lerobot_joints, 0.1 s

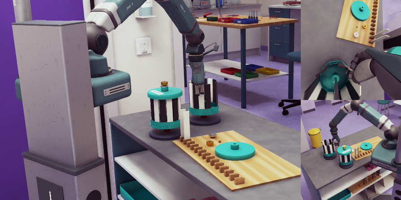R joints 0 53 84 43 151, 662 7 159, 53 30 -80, -69 -40 -60, 0, tips 17 47 120, 22 55 98, 5 59 104. Torso joints 767. Base. Camera -900 -1119 628, 71 65 -25, 66 -75 -6
{"j1.pos": -0.4, "j2.pos": 52.9, "j3.pos": 83.6, "j4.pos": 43.2, "j5.pos": 150.6, "grip.pos": 0, "thumb_x.pos": 16.8, "thumb_y.pos": 46.5, "thumb_z.pos": 120.4, "index_x.pos": 21.6, "index_y.pos": 55.5, "index_z.pos": 98.5, "middle_x.pos": 4.9, "middle_y.pos": 59.0, "middle_z.pos": 103.9, "t1.pos": 767.2, "forward.pos": 0.0, "left.pos": 0.0, "turn_left.pos": 0.0}

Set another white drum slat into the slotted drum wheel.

{"j1.pos": -1.0, "j2.pos": 52.8, "j3.pos": 84.0, "j4.pos": 43.1, "j5.pos": 155.2, "grip.pos": 0, "thumb_x.pos": 17.0, "thumb_y.pos": 51.7, "thumb_z.pos": 118.3, "index_x.pos": 21.5, "index_y.pos": 54.8, "index_z.pos": 98.6, "middle_x.pos": 5.2, "middle_y.pos": 58.0, "middle_z.pos": 104.5, "t1.pos": 767.2, "forward.pos": -0.1, "left.pos": 0.0, "turn_left.pos": 0.0}
